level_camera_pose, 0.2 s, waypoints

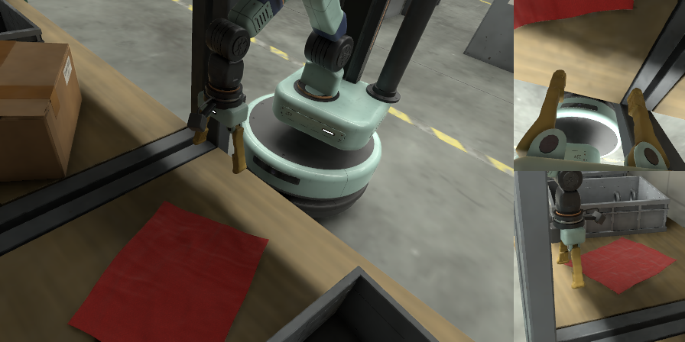R -14 425 515, 1 100 -1, -75 1 66, 100. Camera 510, 10 67 74, 99 -15 0
R496606379501600499425501566100

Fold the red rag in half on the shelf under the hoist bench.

R496608370501600496448504585066
